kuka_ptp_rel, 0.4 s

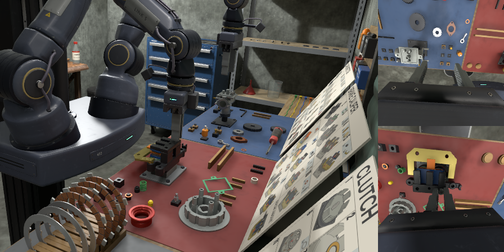R joints -82 61 -70 110 44 59 164, 366 -11 103, 0 0 -100, -18 98 0, 12. L joints 14 4 5 103 -21 71 -2, 380 332 224, 0 0 -100, 0 -100 0, 60. Torso joints 531. Base. Camera 687 -714 411, -36 87 -34, 91 40 8

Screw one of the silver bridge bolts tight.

R: PTP_REL {A1 0.01, A2 -0.12, A3 -0.01, A4 0.11, A5 -0.09, A6 0.03, A7 -0.04}
R: GRIP(26.5)
